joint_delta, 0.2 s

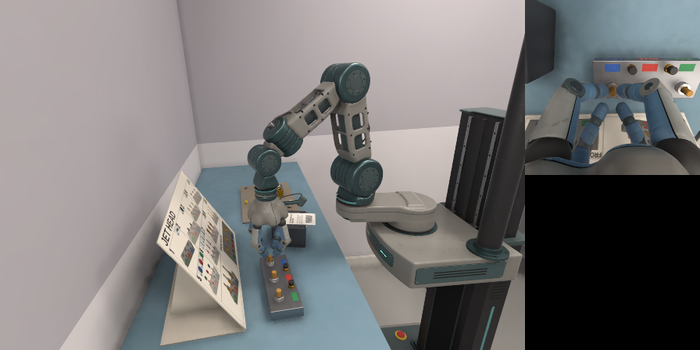R joints 8 -27 4 129 0 47 -31, 496 71 85, 0 0 -100, 64 76 0, 24, tips 0 -22 158, 22 0 157, 0 21 157, -22 0 157. Torso joints 593. Base. Camera 521 764 568, -2 -94 -35, -100 5 -6

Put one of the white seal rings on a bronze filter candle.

R511502457480499565487500t500499500i500500500m500500500r500500500 B500500500
